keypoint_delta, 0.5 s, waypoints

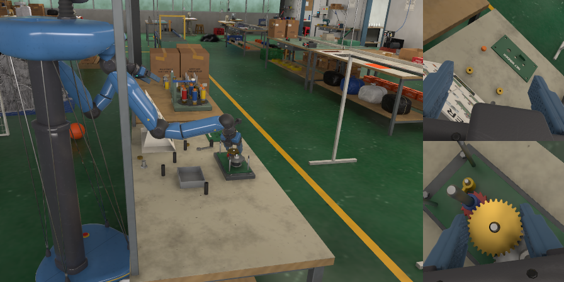R 138 719 1696, 24 83 50, 90 0 -43, 63. L -340 463 2119, 70 54 47, 67 -25 -70, 94. Base. Camera 1621, 1 37 93, 100 -3 0

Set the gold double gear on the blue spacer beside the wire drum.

R500507501486501505513501492 L500500500 B500500500
